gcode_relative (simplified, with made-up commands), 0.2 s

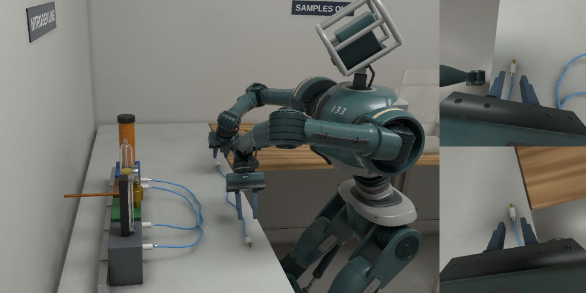R 344 -396 849, -4 -57 -82, -100 8 0, 32. L 387 95 851, 5 58 -81, 98 -19 -7, 32. Base. Camera 765 1182 1472, -24 -91 -34, -97 24 4

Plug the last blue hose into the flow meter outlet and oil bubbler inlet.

T1 G91 G1 X-0.8 Y-7.9 Z-8.9
T2 G91 G1 X0.8 Y5.8 Z-9.1 A0.0 B0.0 C0.0 S29.3
